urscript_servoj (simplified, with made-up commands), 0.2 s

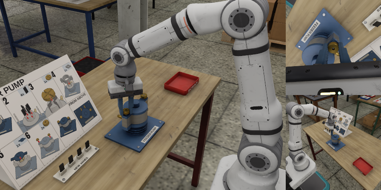R joints 0 12 111 0 57 -133, 514 -3 137, 0 0 -100, 74 68 0, 23. Torso joints 414. Camera 113 694 725, 36 -76 -55, -90 -44 0
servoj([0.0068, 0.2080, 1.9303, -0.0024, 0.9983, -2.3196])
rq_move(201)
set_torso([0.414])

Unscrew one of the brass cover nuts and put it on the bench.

servoj([0.0034, 0.2086, 1.9305, -0.0091, 1.0026, -2.7827])
rq_move(255)
